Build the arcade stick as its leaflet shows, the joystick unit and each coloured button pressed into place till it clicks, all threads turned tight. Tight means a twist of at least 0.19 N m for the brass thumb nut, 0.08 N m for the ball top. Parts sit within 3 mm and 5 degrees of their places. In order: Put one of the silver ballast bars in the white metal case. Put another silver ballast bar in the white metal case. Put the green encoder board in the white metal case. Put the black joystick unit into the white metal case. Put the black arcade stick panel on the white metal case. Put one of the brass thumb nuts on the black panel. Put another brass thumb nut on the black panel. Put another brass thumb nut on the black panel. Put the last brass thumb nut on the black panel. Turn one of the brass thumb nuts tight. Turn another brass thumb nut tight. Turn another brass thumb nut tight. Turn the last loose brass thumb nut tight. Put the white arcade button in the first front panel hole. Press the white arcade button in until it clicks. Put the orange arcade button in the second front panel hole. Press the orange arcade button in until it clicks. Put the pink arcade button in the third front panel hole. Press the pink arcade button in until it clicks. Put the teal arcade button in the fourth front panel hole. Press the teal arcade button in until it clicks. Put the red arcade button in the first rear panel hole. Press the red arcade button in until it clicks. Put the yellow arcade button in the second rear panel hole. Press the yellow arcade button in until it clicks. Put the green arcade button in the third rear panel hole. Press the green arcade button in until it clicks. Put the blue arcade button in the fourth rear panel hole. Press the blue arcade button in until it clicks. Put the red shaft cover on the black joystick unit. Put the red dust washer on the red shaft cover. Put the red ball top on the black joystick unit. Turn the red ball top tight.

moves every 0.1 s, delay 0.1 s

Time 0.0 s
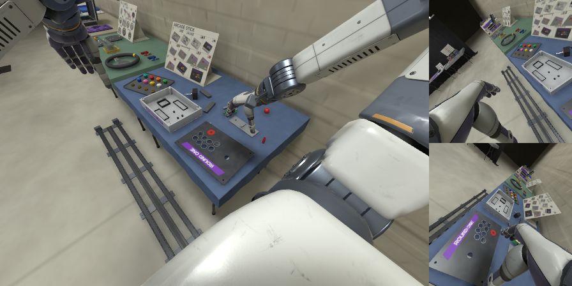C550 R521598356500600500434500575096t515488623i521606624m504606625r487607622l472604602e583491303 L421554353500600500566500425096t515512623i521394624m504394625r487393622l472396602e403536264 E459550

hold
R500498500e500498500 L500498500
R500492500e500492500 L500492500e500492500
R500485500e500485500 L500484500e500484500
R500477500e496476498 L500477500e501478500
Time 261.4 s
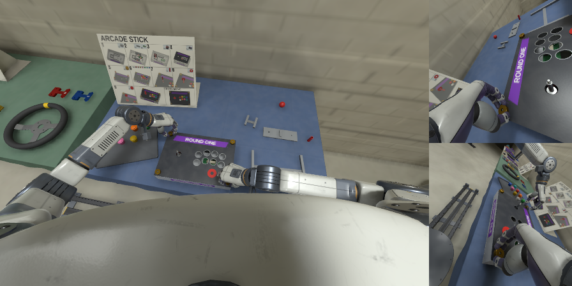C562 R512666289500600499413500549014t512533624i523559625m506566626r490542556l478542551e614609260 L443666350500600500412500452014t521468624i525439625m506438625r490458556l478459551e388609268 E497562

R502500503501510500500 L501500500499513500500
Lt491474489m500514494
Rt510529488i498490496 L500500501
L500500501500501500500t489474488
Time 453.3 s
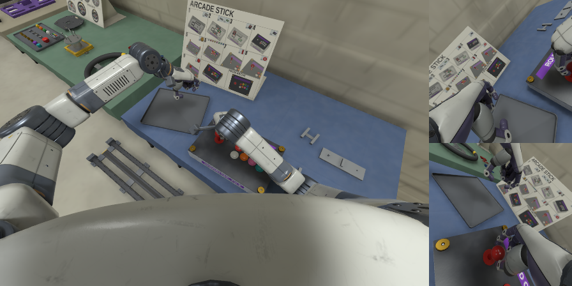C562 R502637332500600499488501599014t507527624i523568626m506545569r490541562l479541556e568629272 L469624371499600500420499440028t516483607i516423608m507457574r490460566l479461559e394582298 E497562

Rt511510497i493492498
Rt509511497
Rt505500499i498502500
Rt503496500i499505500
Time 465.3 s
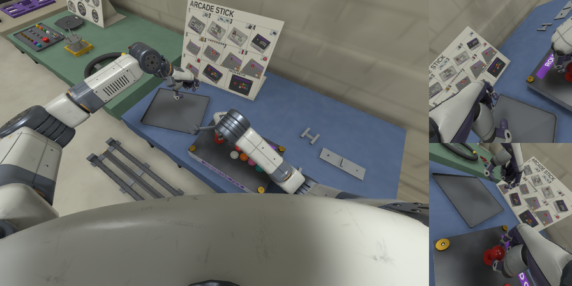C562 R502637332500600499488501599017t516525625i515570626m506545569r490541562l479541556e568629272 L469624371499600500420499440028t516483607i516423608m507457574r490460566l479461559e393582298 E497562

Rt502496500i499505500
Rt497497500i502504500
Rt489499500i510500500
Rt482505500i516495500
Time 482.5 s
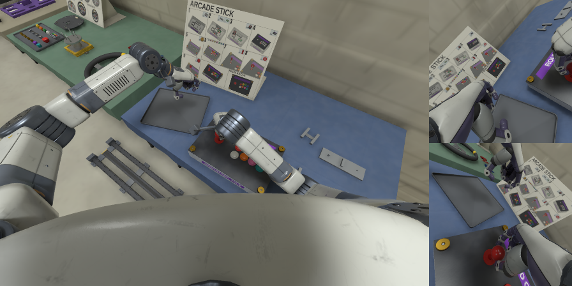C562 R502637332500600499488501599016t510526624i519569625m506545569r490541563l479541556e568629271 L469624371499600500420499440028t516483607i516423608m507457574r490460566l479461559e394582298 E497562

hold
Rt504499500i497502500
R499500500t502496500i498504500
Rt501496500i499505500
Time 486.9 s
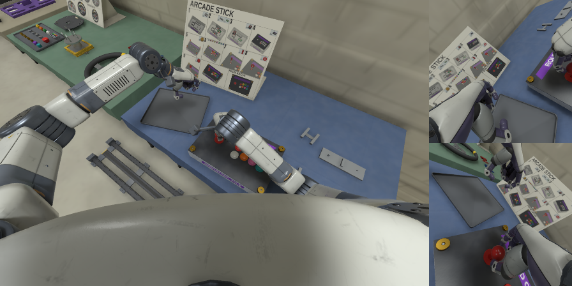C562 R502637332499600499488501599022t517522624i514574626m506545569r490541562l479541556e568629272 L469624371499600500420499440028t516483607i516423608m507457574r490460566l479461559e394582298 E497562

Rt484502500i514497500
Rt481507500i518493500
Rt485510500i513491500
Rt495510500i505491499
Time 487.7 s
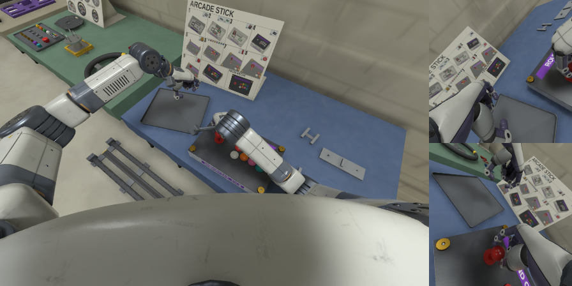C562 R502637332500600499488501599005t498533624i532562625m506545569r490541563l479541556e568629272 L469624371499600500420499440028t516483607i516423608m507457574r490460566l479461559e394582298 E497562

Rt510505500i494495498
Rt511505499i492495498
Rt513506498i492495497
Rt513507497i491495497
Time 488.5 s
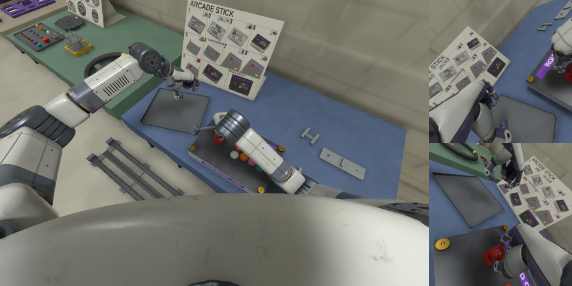C562 R502637332500600499488501599017t513525624i516569625m506545569r490541563l479541556e568629271 L469624371499600500420499440028t516483607i516423608m507457574r490460566l479461559e394582298 E497562

Rt503497500i499504500
R499500500t502496500i499505500
Rt496497500i504503500
Rt487500500i511500500
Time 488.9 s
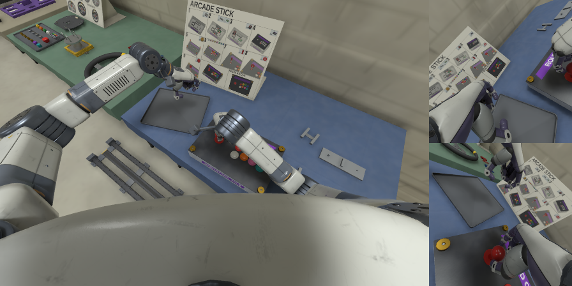C562 R502637332500600499488501599022t516522624i515574626m506545569r490541563l479541556e568629271 L469624371499600500420500440028t516483607i516423608m507457574r490460566l479461559e394582298 E497562

Rt481506500i517494500
Rt482509499i516491499
Rt491510499i508491499
Rt501510500i500491499
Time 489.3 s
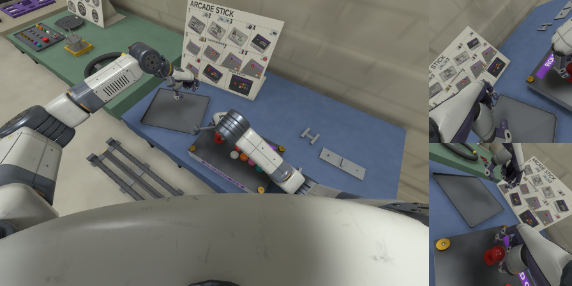C562 R502637332500600499488501599013t497528624i533567625m506545569r490541563l479541556e568629272 L469624371499600500420499440028t516483607i516423608m507457574r490460566l479461559e394582298 E497562

Rt507511500i494490499
Rt510507501i494492499
Rt509506500
Rt510505500i495494498
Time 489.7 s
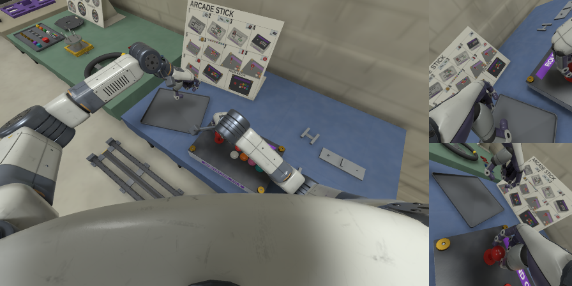C562 R502637332500600499488501599007t498532625i530563626m506545569r490541563l479541556e568629272 L469624371499600500420499440028t516483607i516423608m507457574r490460566l479461559e394582298 E497562

Rt511506499i494495498
Rt512506498i492495497
Rt513506497i491495497
Rt513508497i491494497
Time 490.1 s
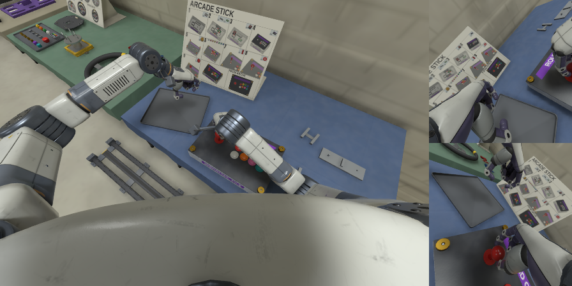C562 R502637332500600499488501599012t504528625i525566626m506545569r490541563l479541556e568629272 L469624371499600500420499440028t516483607i516423608m507457574r490460566l479461559e394582298 E497562

Rt513509498i493492498
Rt511510497i495491498
Rt506501499i497501500
Rt503498499i498503500
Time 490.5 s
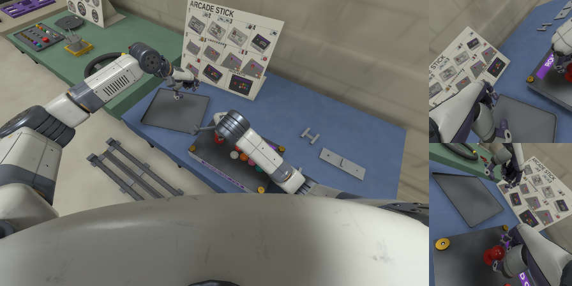C562 R502637332500600499488501599017t515525624i515570625m506545569r490541563l479541556e568629271 L469624371499600500420499440028t516483607i516423608m507457574r490460566l479461559e393582298 E497562

Rt502496500i499505500
Rt499497500i501504500
Rt491499500i508501500
Rt483504500i516496500
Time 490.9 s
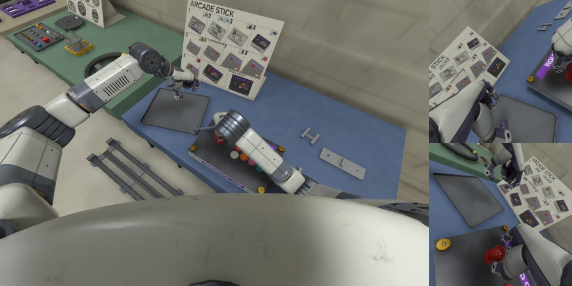C562 R502637332500600499488501599023t516522624i515574626m506545569r490541563l479541556e568629271 L469624371499600500420500440028t516483607i516423608m507457574r490460566l479461559e394582298 E497562

Rt481508500i518492500
Rt487509500i512491500
Rt497510500i503491499
Rt505511499i495490498
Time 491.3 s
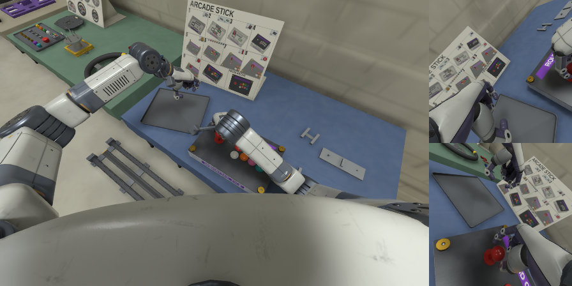C562 R502637332500600499488501599009t496530624i534565626m506545569r490541563l479541556e568629271 L469624371499600500420499440028t516483607i516423608m507457574r490460566l479461559e394582298 E497562

Rt508511500i493489498
Rt509507500i495494499
Rt510506500i495494499
Rt511505499i494495498
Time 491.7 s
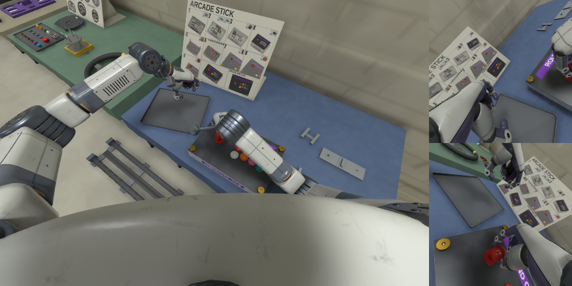C562 R502637332500600499488501599007t498532624i530563626m506545569r490541563l479541556e568629272 L469624371499600500420499440028t516483607i516423608m507457574r490460566l479461559e394582298 E497562

Rt512505499i493495498
Rt513506498i492495497
Rt513507497i491494497
Rt513509497i492493497
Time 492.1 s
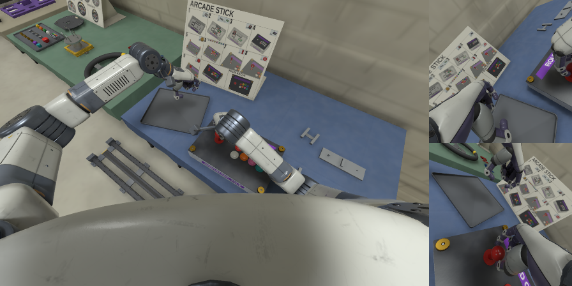C562 R502637332500600499488501599015t507526624i522568626m506545569r490541563l479541556e568629271 L469624371499600500420499440028t516483607i516423608m507457574r490460566l479461559e394582298 E497562

Rt511510497i493492498
Rt509511497
Rt505500500i498502501
Rt502496500i499505500
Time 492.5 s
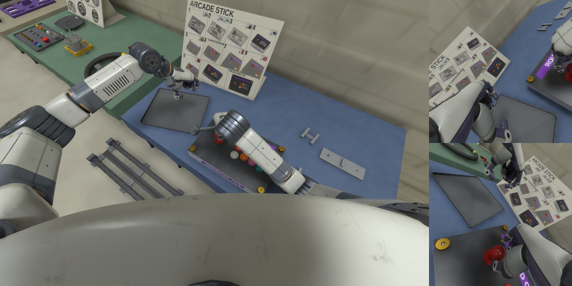C562 R502637332500600499488501599017t515525624i514570625m506545569r490541563l479541556e568629271 L469624371499600500420499440028t516483607i516423608m507457574r490460566l479461559e394582298 E497562

hold
Rt494497500i505503500
Rt486501500i513498500
Rt481507500i518493500
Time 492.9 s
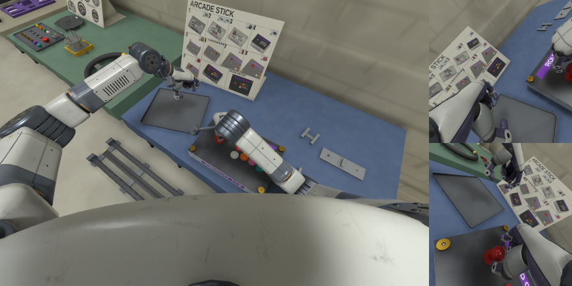C562 R502637332500600499488501599023t511521624i520574626m506545569r490541562l479541556e568629271 L469624371499600500420499440028t516483607i516423608m507457574r490460566l479461559e394582298 E497562

Rt483509500i515491500
Rt493510499i507491499
Rt503511500i498490499
Rt509511500i494489498
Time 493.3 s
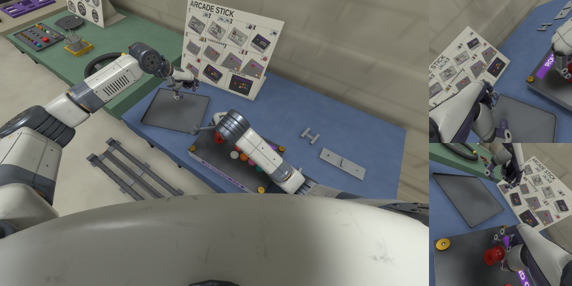C562 R502637332500600499488501599007t496532624i533563625m506545569r490541563l479541556e568629271 L469624371499600500420499440028t516483607i516423608m507457574r490460566l479461559e394582298 E497562

Rt509507500i494493498
Rt509506500
Rt510505499i494495498
Rt511505499i493495498
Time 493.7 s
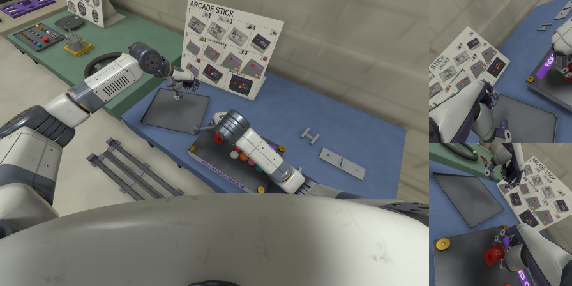C562 R502637332500600499488501599007t499532624i530563625m506545569r490541563l479541556e568629272 L469624371499600500420499440028t516483607i516423608m507457574r490460566l479461559e394582298 E497562

Rt512506498i492495498
Rt513507498i492495498
Rt513508498i492494498
Rt512509497i492492497
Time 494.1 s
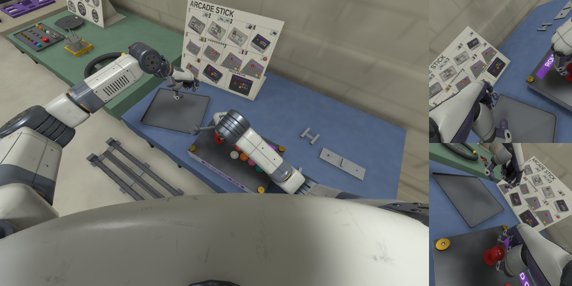C562 R502637332500600499488501599014t507527624i522568626m506545569r490541563l479541556e568629271 L469624371499600500420499440028t516483607i516423608m507457574r490460566l479461559e394582298 E497562

Rt511510497i495491498
Rt506500499i497501500
Rt503498500i499504500
Rt502496500i499505500
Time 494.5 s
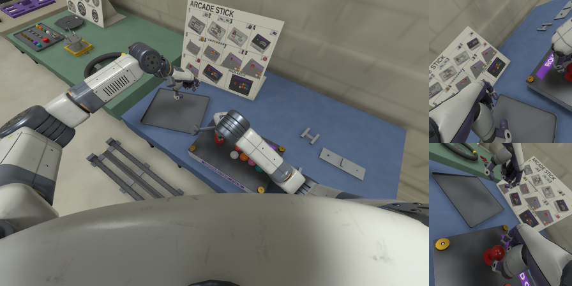C562 R502637332500600499488501599019t516524624i515571626m506545569r490541563l479541556e568629271 L469624371499600500420499440028t516483607i516423608m507457574r490460566l479461559e394582298 E497562

Rt497497500i502504500
R500501500t489499500i510500500
Rt482505500i517495500
Rt481509500i517491500
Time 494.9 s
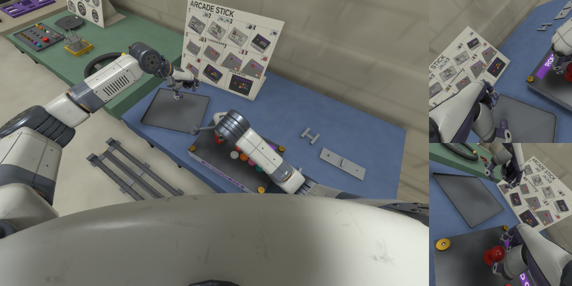C562 R502637332500600499488501599021t507522624i524573626m506545569r490541563l479541556e568629271 L469624371499600500420499440028t516483607i516423608m507457574r490460566l479461559e394582298 E497562

Rt489510500i510491500
Rt499510500i501491499
Rt507511499i495490498
Rt509510499i494490497
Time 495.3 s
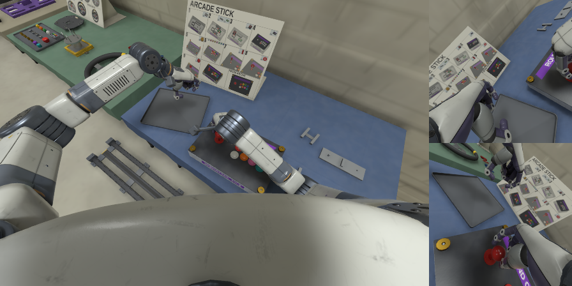C562 R502638332500600499488501599006t497533625i532562625m506545569r490541563l479541556e568629271 L469624371499600500420499440028t516483607i516423608m507457574r490460566l479461559e394582298 E497562

Rt509506499i495494498
Rt510505499i495495498
Rt511505499i493495498
Rt511506499i492496498
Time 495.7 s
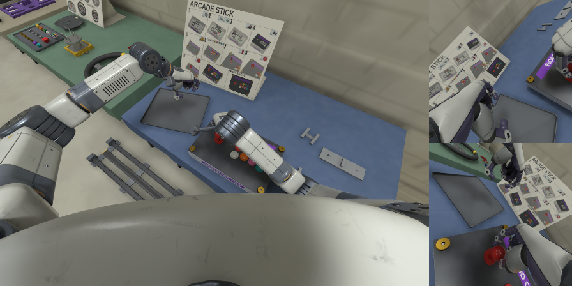C562 R502638332500600499488501599009t501530624i529564625m506545569r490541563l479541556e568629271 L469624371499600500420499440028t516483607i516423608m507457574r490460566l479461559e394582298 E497562

Rt512506498i491495498
Rt513508498i492494498
Rt512509497i492493498
Rt511510497
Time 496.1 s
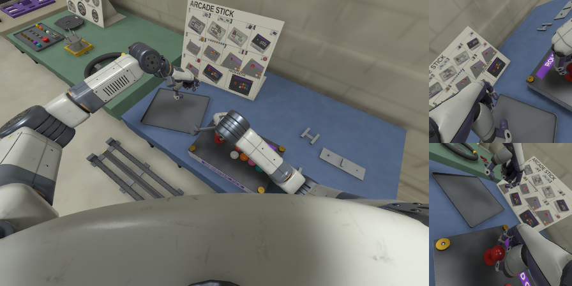C562 R502638332499600499488501599016t510526624i519568626m506545569r490541563l479541556e568629271 L469624371499600500420499440028t516483607i516423608m507457574r490460566l479461559e394582298 E497562

Rt510511497
Rt506499500i498503500
Rt505496500i498506500
Rt502496500i499505500
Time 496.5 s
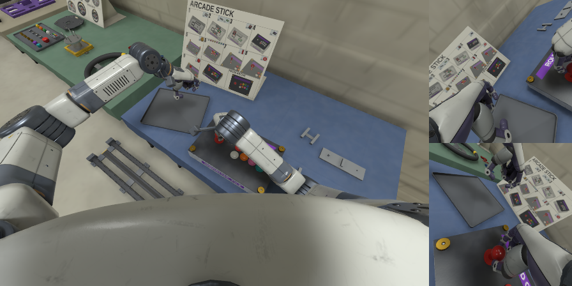C562 R502638332499600499488501599019t516524624i515572626m506545569r490541563l479541556e568629271 L469624371499600500420499440028t516483607i516423608m507457574r490460566l479461559e394582298 E497562

Rt493498500i506502500
Rt484503500i514497500
Rt480508500i518493500
Rt485510500i513491500
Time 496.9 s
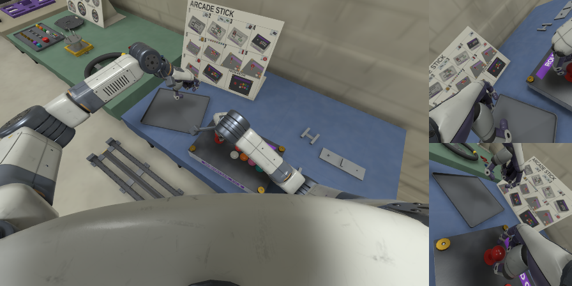C562 R502638332500600499488501599019t502524625i528571626m506545569r490541563l479541556e568629271 L469624371499600500420499440028t516483607i516423608m507457574r490460566l479461559e394582298 E497562

Rt495510499i505491499
Rt505511499i497490498
Rt509511499i494489498
Rt510507500i495493499
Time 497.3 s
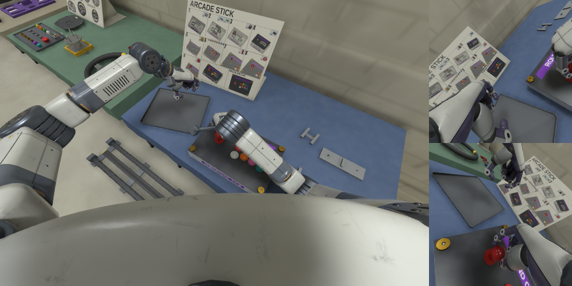C562 R502638332500600499488501599005t497533624i532562625m506545569r490541563l479541556e568629271 L469624371499600500420499440028t516483607i516423608m507457574r490460566l479461559e394582298 E497562

Rt510506500i495494499
Rt511505500i494495498
Rt512505499i492495498
Rt514505498i492495497
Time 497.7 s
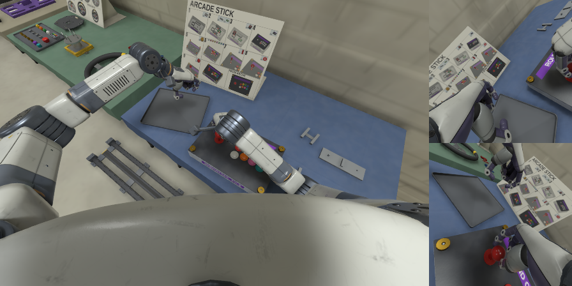C562 R502638332500600499488501599008t499531624i528564626m506545569r490541563l479541556e568629271 L469624371499600500420499440028t516483607i516423608m507457574r490460566l479461559e394582298 E497562

Rt515505498i491495497
Rt515507498i491494497
Rt515508498i492493498
Rt514509498
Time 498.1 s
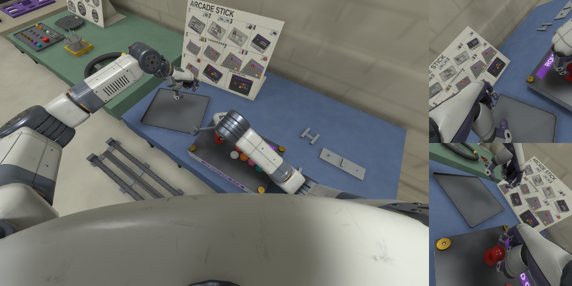C562 R502638332500600499487501599015t506527623i518569625m506545569r490541563l479541556e568629271 L469624371499600500420499440028t516483607i516423608m507457574r490460566l479461559e394582298 E497562

Rt511508499i498492499
Rt509502500i498497500
Rt508496500i498504500
Rt507495501i498505500
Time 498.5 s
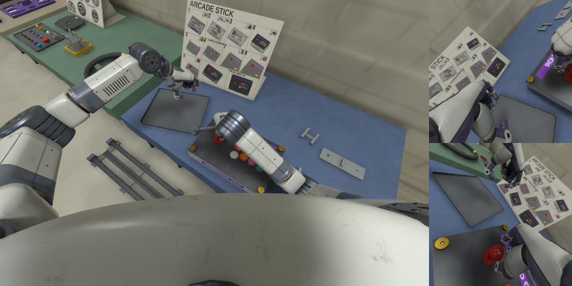C562 R502637332500600499488501599018t513524624i515570626m506545569r490541563l479541556e568629271 L469624371499600500420499440028t516483607i516423608m507457574r490460566l479461559e393582298 E497562

Rt504497500
Rt500498500i500502500
Rt499499500i501501500
hold
Ri500499500m500500501
Rt499499500i500499499m500499504r500500502l500499502
